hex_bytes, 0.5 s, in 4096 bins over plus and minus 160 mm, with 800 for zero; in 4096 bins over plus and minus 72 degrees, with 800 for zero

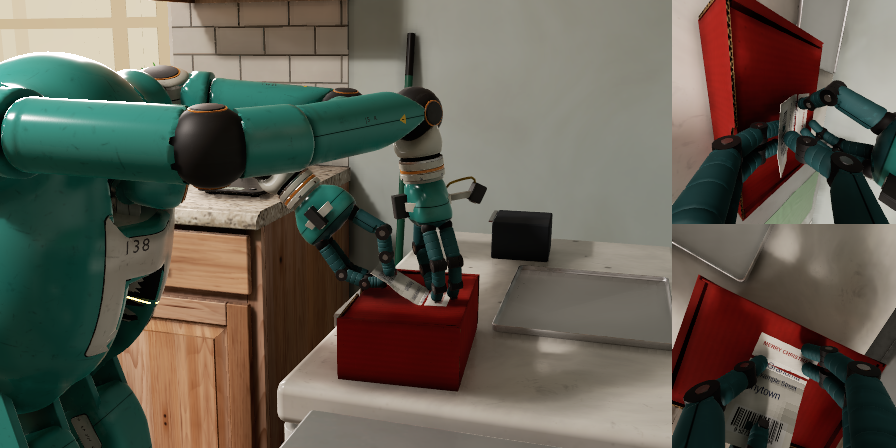R 136 334 1070, 14 99 -2, 22 -5 -97, 36, tips 0 -27 145, 12 27 147, -12 27 146. L 63 320 1085, 71 68 -19, 66 -73 -18, 0, tips 0 8 144, 12 -7 147, -12 -9 146. Base. Camera 435, 0 23 97, 100 1 0

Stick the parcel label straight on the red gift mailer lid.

800800800800800800ACB8007EA80C800800800800800800800800800800800800C8F8008798148007337FB800746805800800800
